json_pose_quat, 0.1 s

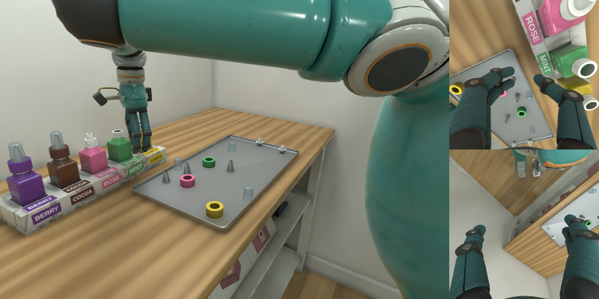R 293 -83 1162, 0 0 -100, 0 100 0, 126, tips 0 -75 146, 12 74 147, -12 74 147. L 419 527 912, 0 1 -100, 97 24 1, 31, tips 0 25 146, 12 -24 146, -12 -24 146. Base. Camera -246 528 1170, 87 -30 -39, -31 -95 3
{"right": {"position": [0.293, -0.083, 1.162], "rotation": [0.001, -0.001, -1.000, 0.000], "gripper": 0.126, "thumb": [0.000, -0.075, 0.146], "index": [0.012, 0.074, 0.147], "middle": [-0.012, 0.074, 0.147]}, "left": {"position": [0.419, 0.527, 0.912], "rotation": [0.001, -0.617, -0.787, -0.004], "gripper": 0.031, "thumb": [0.000, 0.025, 0.146], "index": [0.012, -0.024, 0.146], "middle": [-0.012, -0.024, 0.146]}, "base": [0.000, 0.000, 0.000]}

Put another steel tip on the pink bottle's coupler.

{"right": {"position": [0.293, -0.084, 1.162]}, "left": {"position": [0.412, 0.496, 0.887], "rotation": [0.000, -0.674, -0.739, -0.005], "index": [0.012, -0.023, 0.146], "middle": [-0.012, -0.023, 0.146]}}
